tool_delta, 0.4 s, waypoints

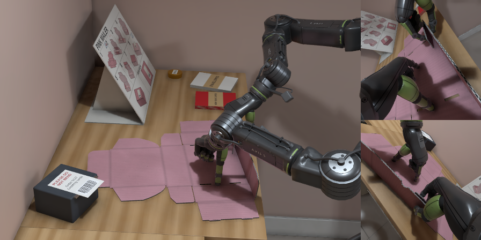R 182 826 1408, -10 99 -5, -92 -11 -37, 8, tips 15 28 123, 17 58 123, 6 44 68, -10 40 60, -21 40 54. L 111 859 1293, -8 100 0, 19 2 -98, 71, tips 15 13 123, 15 -103 125, 6 -44 75, -10 -40 66, -22 -39 60. Base. Camera 872, 1 48 88, 100 -3 0

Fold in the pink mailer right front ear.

R505497501500500500492t500506499i500494500m500500496r500501497l500500497 L502504515499501500485t501489503i501511503m500500500r500500500l500500500 B500500500
